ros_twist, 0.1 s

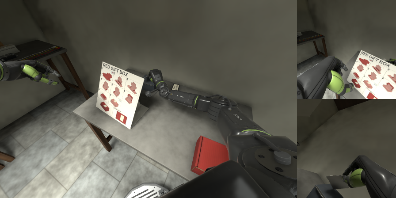R 731 -295 162, 86 -1 -51, 51 0 86, 0, tips 15 39 124, 17 49 125, 6 44 68, -9 40 60, -21 40 55. L 601 180 348, 2 -64 -77, -100 -3 0, 26, tips 15 -18 125, 15 -75 125, 7 -44 74, -10 -40 66, -21 -39 60. Base. Camera 99 -30 624, 64 -26 -72, -38 -93 0

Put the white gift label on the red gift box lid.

right_twist: {linear: {x: 0.018, y: -0.007, z: 0.118}, angular: {x: 0.00, y: 0.00, z: 0.00}}
right_gripper: {position: 0.000}
right_thumb: {thumb_x: 0.000, thumb_y: 0.000, thumb_z: 0.000}
right_index: {index_x: 0.000, index_y: 0.000, index_z: 0.000}
right_middle: {middle_x: 0.000, middle_y: 0.000, middle_z: 0.000}
right_ring: {ring_x: 0.000, ring_y: 0.000, ring_z: 0.000}
right_little: {little_x: 0.000, little_y: 0.000, little_z: 0.000}
left_twist: {linear: {x: 0.000, y: 0.000, z: 0.000}, angular: {x: 0.00, y: 0.00, z: 0.00}}
left_gripper: {position: 0.026}
left_thumb: {thumb_x: 0.000, thumb_y: 0.000, thumb_z: 0.000}
left_index: {index_x: 0.000, index_y: 0.000, index_z: 0.000}
left_middle: {middle_x: 0.000, middle_y: 0.000, middle_z: 0.000}
left_ring: {ring_x: 0.000, ring_y: 0.000, ring_z: 0.000}
left_little: {little_x: 0.000, little_y: 0.000, little_z: 0.000}
cmd_vel: {linear: {x: 0.000, y: 0.000}, angular: {z: 0.00}}
